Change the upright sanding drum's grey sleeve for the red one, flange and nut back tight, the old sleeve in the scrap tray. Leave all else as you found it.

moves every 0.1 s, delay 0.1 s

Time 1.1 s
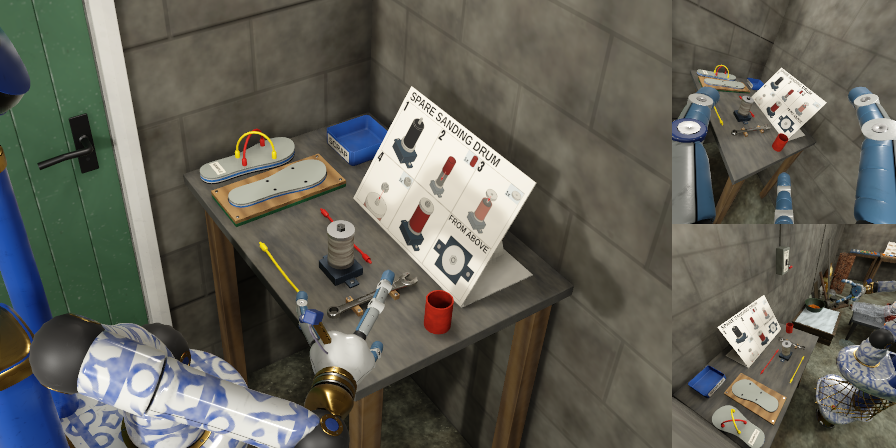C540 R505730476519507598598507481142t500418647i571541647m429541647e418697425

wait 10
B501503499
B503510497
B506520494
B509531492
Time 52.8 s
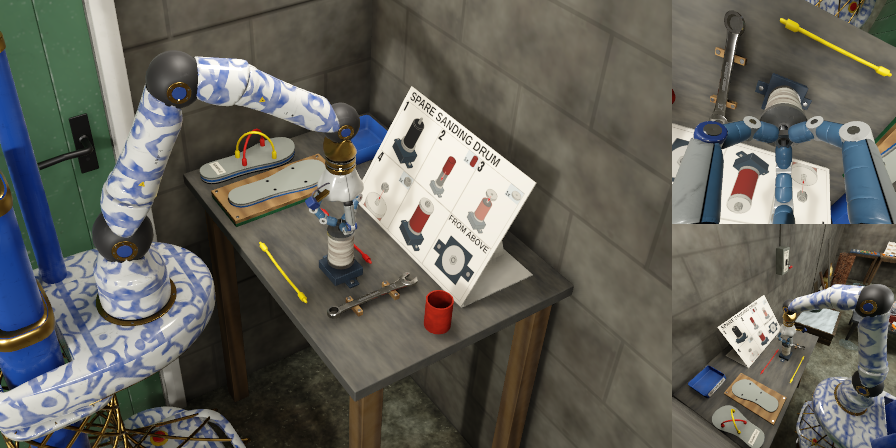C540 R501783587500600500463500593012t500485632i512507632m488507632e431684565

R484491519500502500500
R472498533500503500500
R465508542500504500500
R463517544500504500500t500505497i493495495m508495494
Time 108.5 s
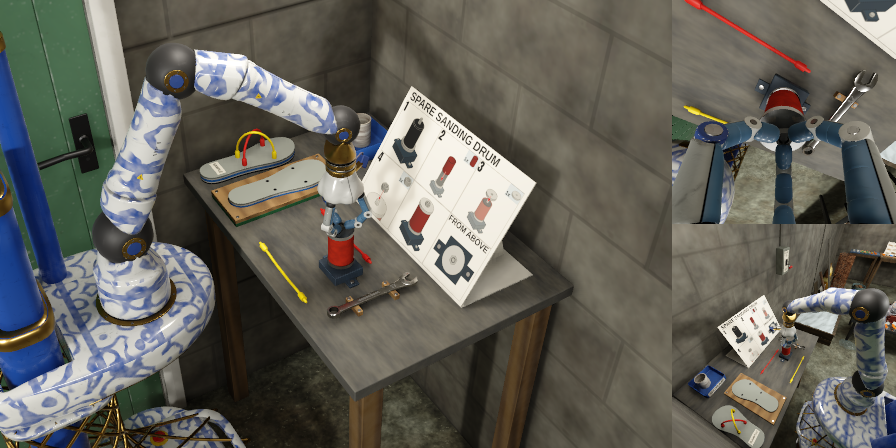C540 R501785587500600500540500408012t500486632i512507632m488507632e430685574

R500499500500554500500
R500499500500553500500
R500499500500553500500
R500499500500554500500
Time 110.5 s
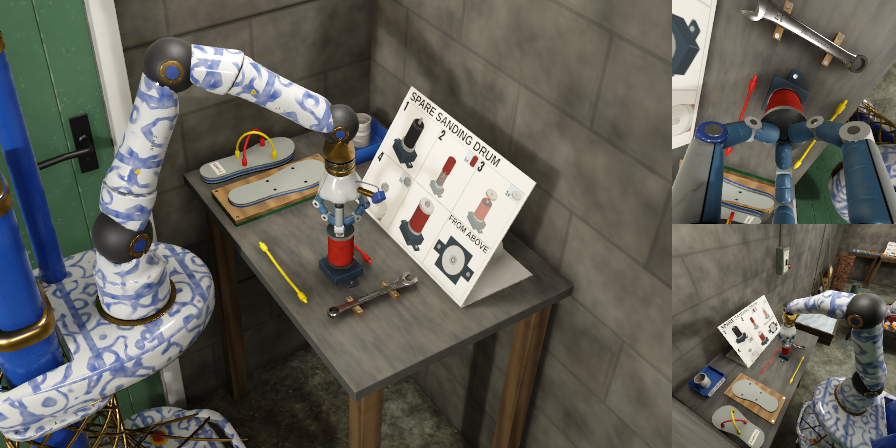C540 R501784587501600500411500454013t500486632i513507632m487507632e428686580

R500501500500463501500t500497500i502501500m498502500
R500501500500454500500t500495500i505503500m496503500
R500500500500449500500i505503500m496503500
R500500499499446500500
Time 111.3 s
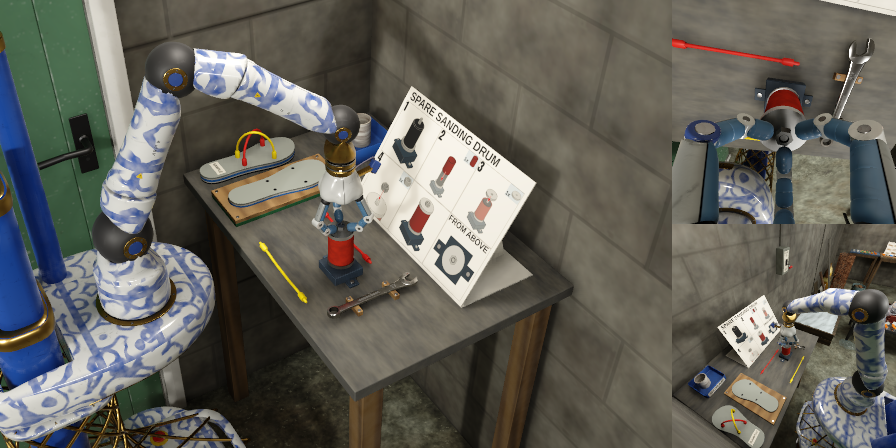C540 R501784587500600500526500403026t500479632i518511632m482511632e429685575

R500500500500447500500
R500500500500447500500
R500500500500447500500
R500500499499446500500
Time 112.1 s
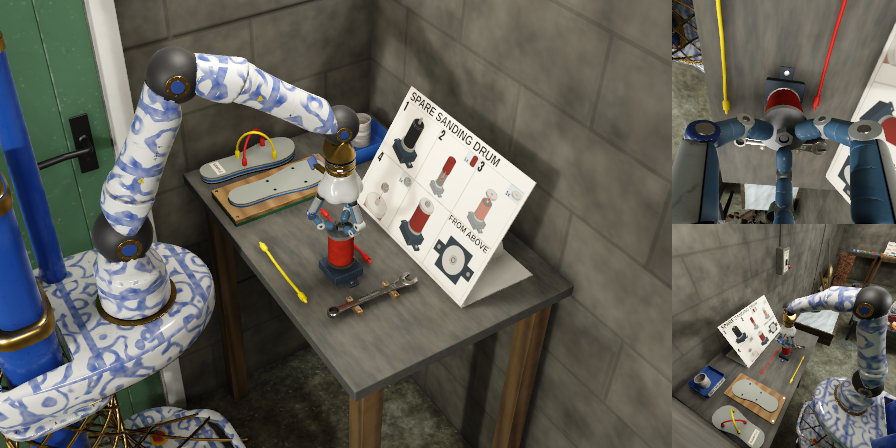C540 R501784587500600500597500525026t500479632i518511632m482511632e431685569

R500500500499447500500
R500500500500447501500
R500499499500447500500
R500500500499446500500
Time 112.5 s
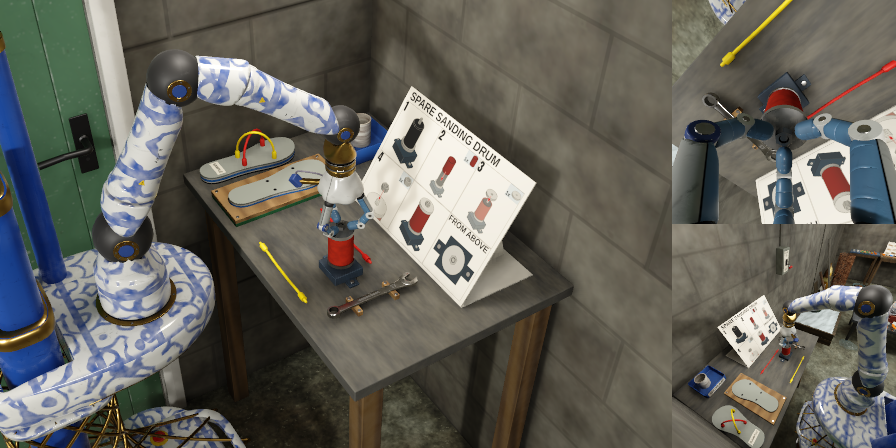C540 R501784587500600500552500585026t500479632i518511632m482511632e431685567

R500500500499446500500
R500500500500446500500
R500500500500446500500t500503500i498499500m502499500
R500499500499447500500t500505500i496498500m504497500
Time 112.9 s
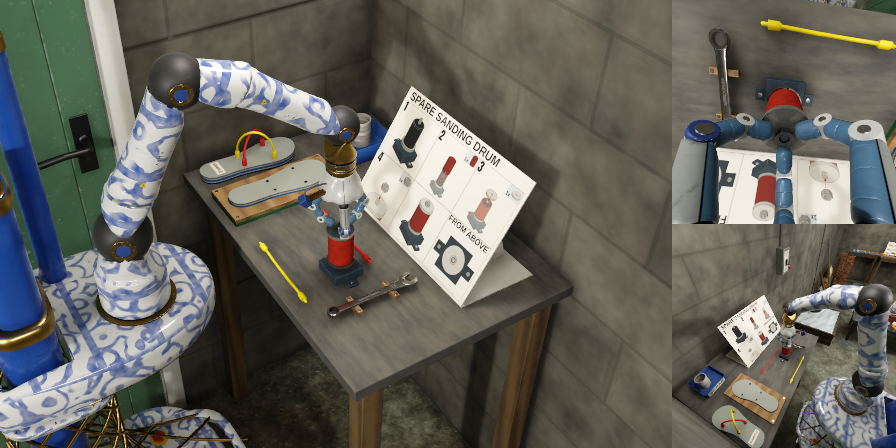C540 R501784587500600500476500597026t500479632i518511632m482511632e432685564

R500500500499449500500i496498500
R500500500500461500500t500504500i496497500m504497500
R500500499500476500500t500503501i496497500m504498500
R500500500500490500500t500503501i496497500m504498500
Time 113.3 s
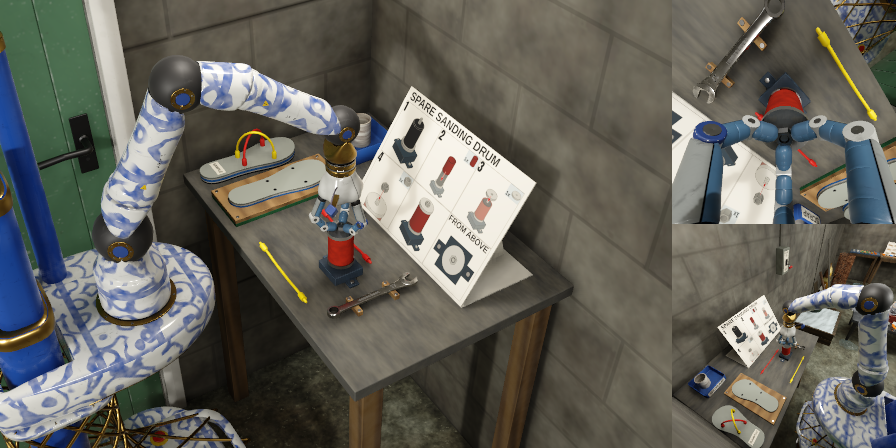C540 R501784587500600500423500564016t500485632i514508632m486508633e433685562

R500500500500499500500t500499500i499499499m502499499
R500500500500507500500t500502497i495497496m506497496
R500500500500514500500t500506495i491495493m509495493
R500500500500526500500t500507495i490495493m510494492
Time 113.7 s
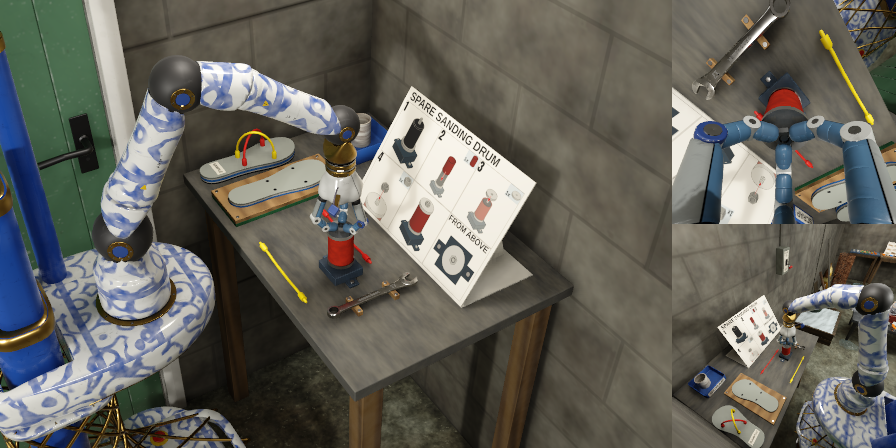C540 R501784587500600500424500565013t500485632i513507632m487507632e433685562

R500500500501538500500
R500499500501547500500
R500499500500551500500
R500499500500553500500
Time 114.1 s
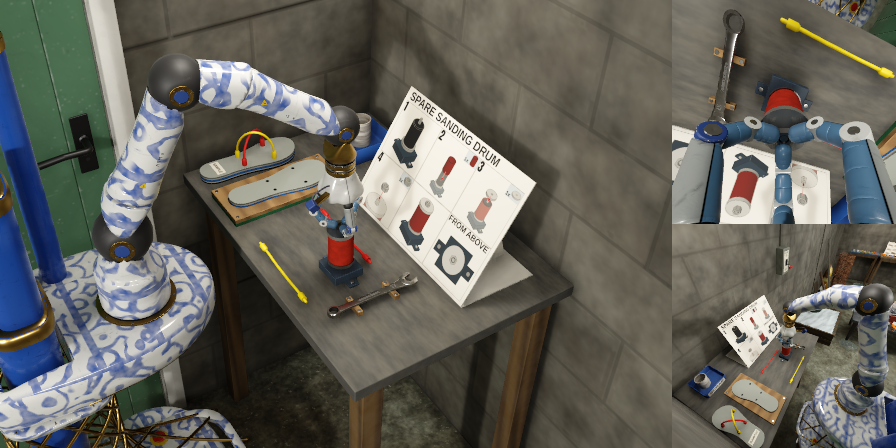C540 R501785587500600500471500596012t500486631i512507632m487506632e432685564

R500499500500553500500
R501499500501554500500
R501500500501554500500
R500500500500554500500
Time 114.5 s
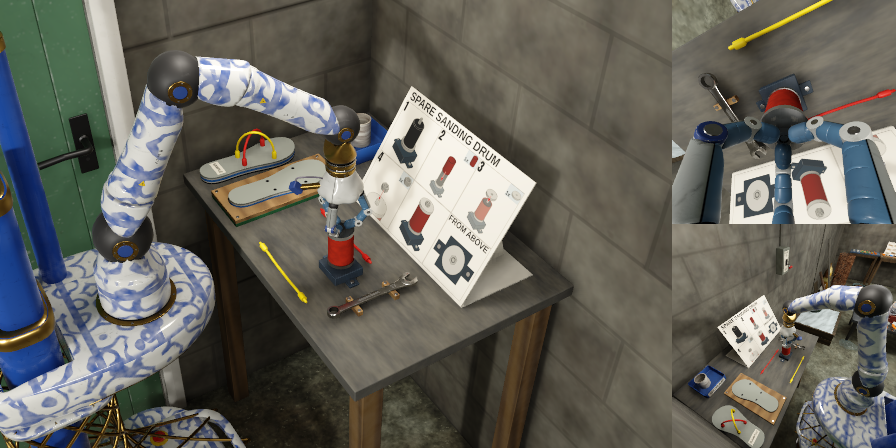C540 R501785587500600500546500589012t500486631i512507632m488506632e432685566

R500500500500554500500
R500500500500553500500
R500499500501553500500
R500499500501554500500
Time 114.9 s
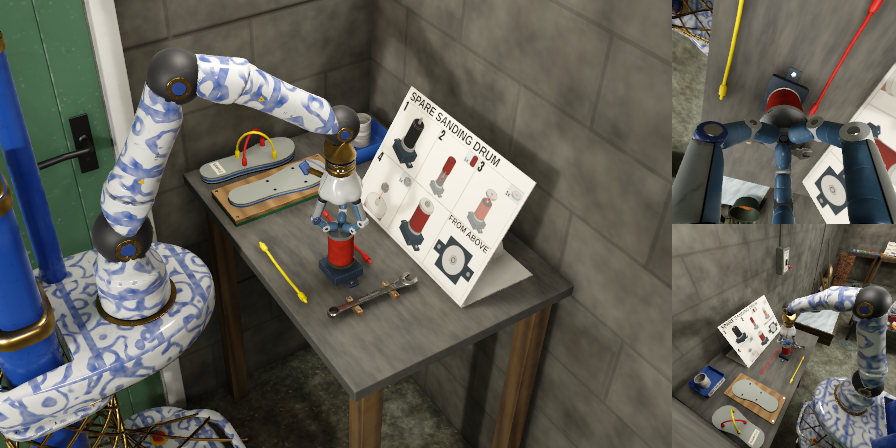C540 R501785587500600500595500530012t500486631i512507632m487506632e431685569

R500500500500554500500
R500500500500553500500
R500500500500553500500
R500500500500554500500i492494494m510496494
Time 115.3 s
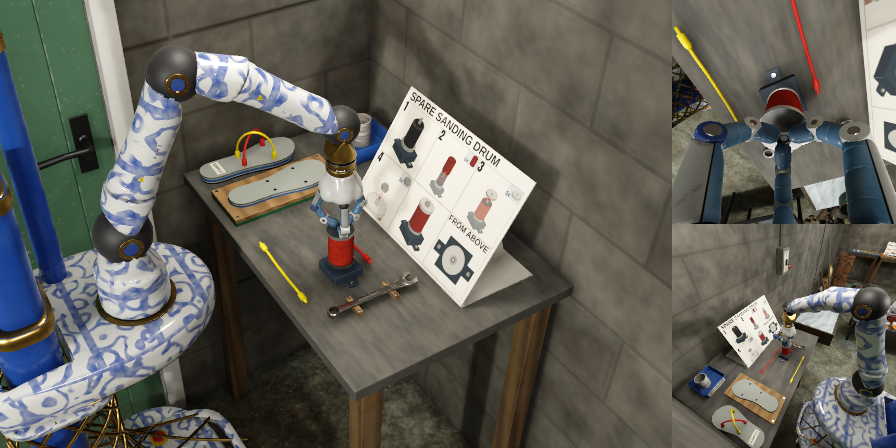C540 R501785587500600500589500455012t500486631i512507632m487506632e430685571

R500500500500553500500
R500500500500553499500
R500500500501554499500
R500500500501554500500
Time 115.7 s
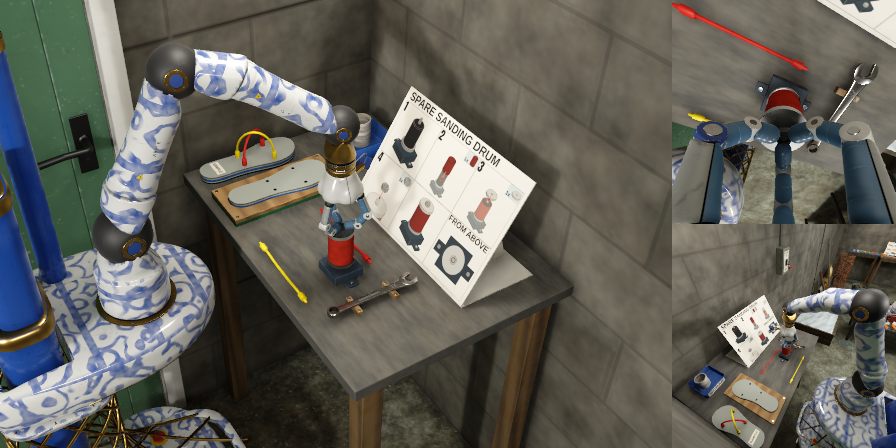C540 R501785587500600500532500405012t500486631i512507632m488506632e430685574

R500500500500553500500
R500500500500553500500
R500499500500554500500
R500499500500554500500
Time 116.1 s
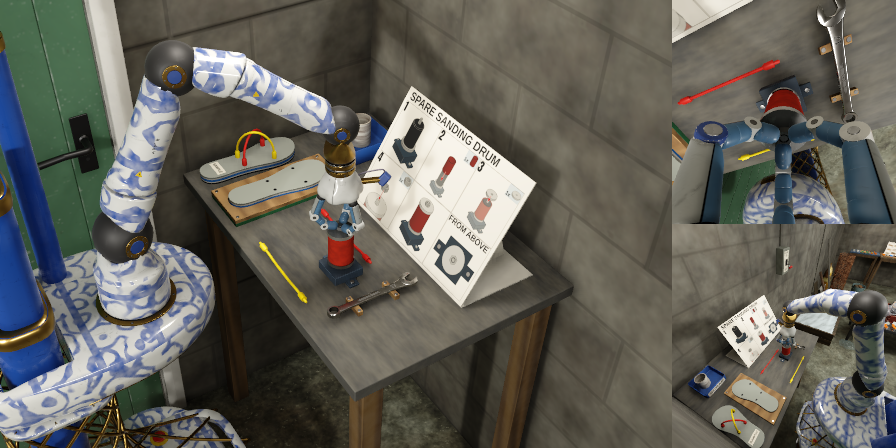C540 R501785587500600500456500410012t500486631i512507632m488506632e429685577

R500500501500551500500
R500500500501539500500
R500500500500524500500
R500500500500511500500
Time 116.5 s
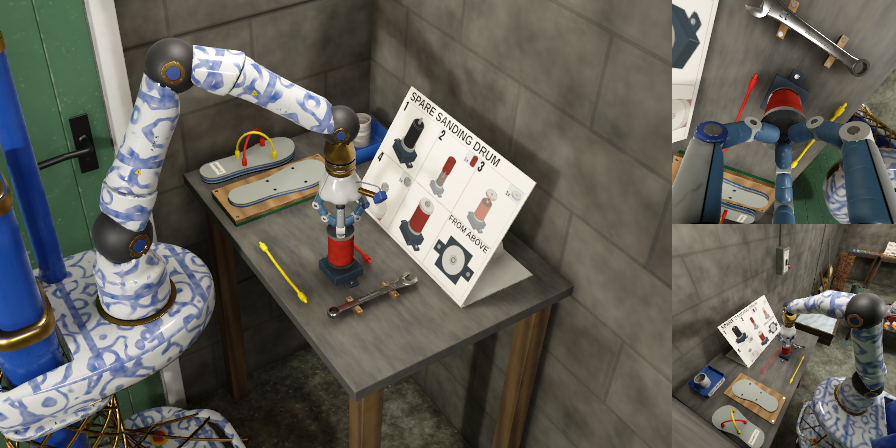C540 R501785587500600501411500455012t500486631i512507632m488506632e428686580

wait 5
R500501500
hold
hold
Rt500503498i495497497m505498497
R500501500500498500500t500501500i499500500m501500500
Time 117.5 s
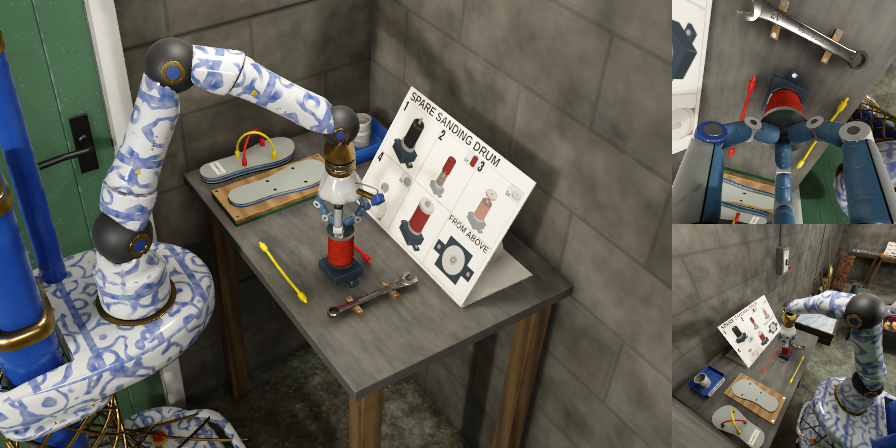C540 R501785587500600500408500460012t500486631i512507632m488506632e428686581

R500501500500493500500t500499500i501500500m499500500
R500501500500486500500t500498500i502501500m498501500
R500501500499474500500t500497500i502501500m498501500
R500501500499462500500t500497500i503501500m498502500
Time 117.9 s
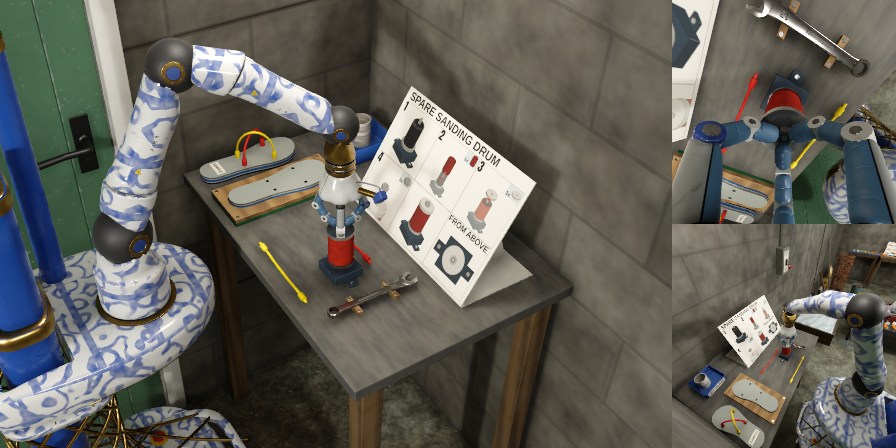C540 R501785587500600500415500447015t500485631i514508632m486507632e428686580

R500500500500453500500t500494500i505502500m496503500
R500500500500449500500t500496501i505503500
R500500500500447500500i503502500
R501500500500447500500i501501501
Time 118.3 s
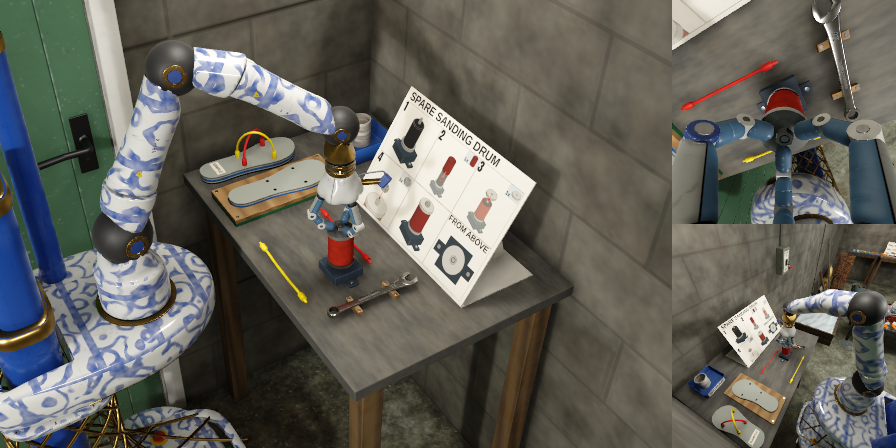C540 R501785587500600500468500405025t500479632i518510632m483509632e429686577

R501499500500447500500
R500499500499446500500i499500500
R500500500499446500500
R500500499500447500500
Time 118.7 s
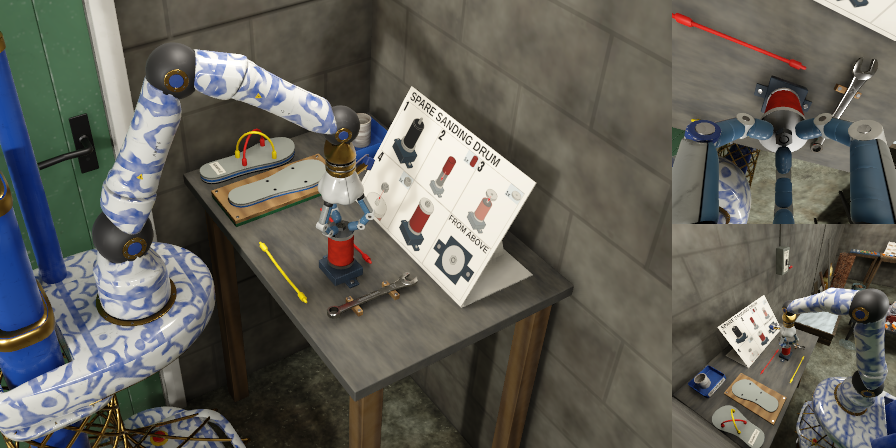C540 R501785587500600500544500410026t500479632i519511633m482510632e430685574

R500500499500447500500
R500500500500447500500
R500500500499446500500
R500500500499446500500
